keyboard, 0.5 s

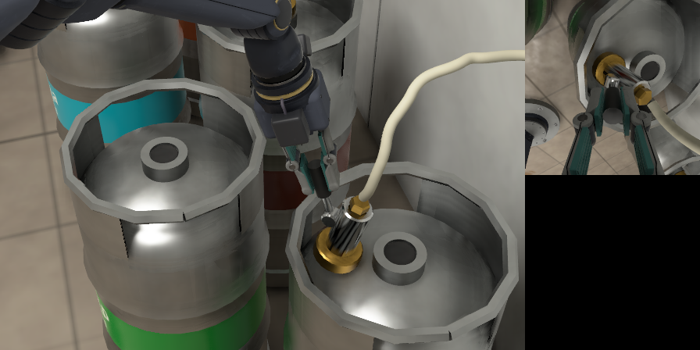R 53 693 667, 28 96 -6, 96 -29 -8, 17. Camera 1357, -1 72 70, 100 2 0

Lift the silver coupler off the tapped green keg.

> a17 f9 w2 k1 l8 x17
